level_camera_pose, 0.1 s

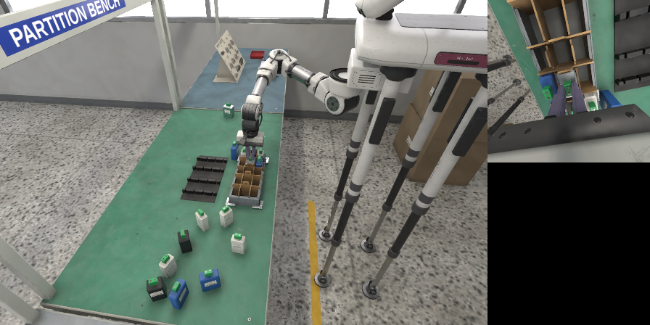R 12 755 937, -1 100 -1, -99 0 15, 12. Base. Camera 852, -2 64 76, 100 2 0
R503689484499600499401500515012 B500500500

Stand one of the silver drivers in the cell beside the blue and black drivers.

R503689484500600500401500515031
